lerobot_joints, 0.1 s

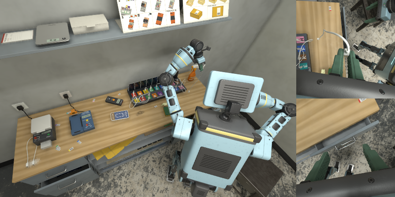R joints 143 40 -92 129 94 -77 67, 424 -96 1048, 34 20 -92, 41 -91 -5, 71. L joints 153 36 -75 71 128 -109 -12, 481 186 1307, 2 -45 -89, -92 -35 15, 10. Torso joints 387. Base. Camera -493 410 2036, 61 10 -78, 25 -97 6
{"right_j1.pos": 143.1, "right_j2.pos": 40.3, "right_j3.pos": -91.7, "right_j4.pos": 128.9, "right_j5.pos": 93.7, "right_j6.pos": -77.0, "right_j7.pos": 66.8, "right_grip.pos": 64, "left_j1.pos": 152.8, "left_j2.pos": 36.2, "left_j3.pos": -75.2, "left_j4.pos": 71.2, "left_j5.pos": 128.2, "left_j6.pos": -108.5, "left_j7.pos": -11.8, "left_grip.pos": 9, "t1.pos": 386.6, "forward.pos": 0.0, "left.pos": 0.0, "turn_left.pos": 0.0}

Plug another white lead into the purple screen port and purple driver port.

{"right_j1.pos": 140.6, "right_j2.pos": 31.1, "right_j3.pos": -92.1, "right_j4.pos": 126.9, "right_j5.pos": 87.8, "right_j6.pos": -73.4, "right_j7.pos": 69.0, "right_grip.pos": 66, "left_j1.pos": 152.8, "left_j2.pos": 32.7, "left_j3.pos": -73.9, "left_j4.pos": 66.0, "left_j5.pos": 126.5, "left_j6.pos": -111.3, "left_j7.pos": -21.5, "left_grip.pos": 0, "t1.pos": 386.7, "forward.pos": -0.1, "left.pos": 0.1, "turn_left.pos": 0.0}
